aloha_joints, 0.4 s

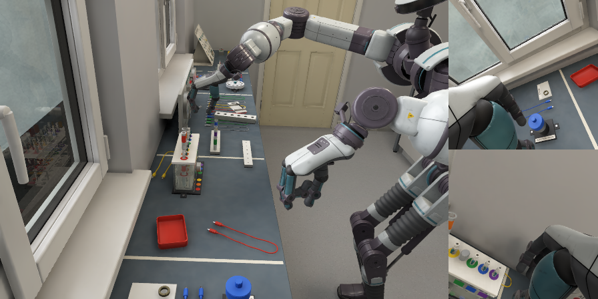R joints 123 28 -105 95 53 -66 77, 850 -15 250, 11 -5 -99, 99 2 11, 30, tips 21 32 153, 33 83 154, 9 83 155. L joints 107 105 -77 120 70 -65 42, 525 626 307, 0 0 -100, -93 -38 0, 15, tips 22 -34 153, 23 -83 155, 9 -54 93. Torso joints 472. Base. Camera 643 1279 777, 8 -88 -48, -99 -11 4
[1.862, 1.832, -1.350, 2.094, 1.227, -1.135, 0.734, 0.12, 0.022, -0.034, 0.153, 0.023, -0.083, 0.155, 0.009, -0.054, 0.093, 2.154, 0.494, -1.835, 1.666, 0.933, -1.157, 1.343, 0.25, 0.021, 0.032, 0.153, 0.033, 0.083, 0.154, 0.009, 0.083, 0.155, 0.472, 0.000, 0.000, 0.000]

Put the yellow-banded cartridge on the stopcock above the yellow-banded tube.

[1.861, 1.832, -1.352, 2.093, 1.225, -1.135, 0.735, 0.12, 0.021, -0.033, 0.153, 0.023, -0.083, 0.155, 0.009, -0.054, 0.093, 2.098, 0.687, -1.897, 1.769, 0.829, -1.062, 1.330, 0.25, 0.021, 0.032, 0.153, 0.033, 0.082, 0.154, 0.009, 0.083, 0.155, 0.473, 0.000, 0.000, 0.000]
